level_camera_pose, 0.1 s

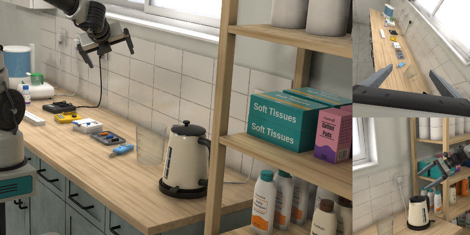R -193 338 1880, 12 55 83, 93 -36 11, 128. Camera 785, 2 27 96, 100 -6 0
R452585720512555583593464511128

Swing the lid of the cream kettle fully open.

R457588720529553580593464491128
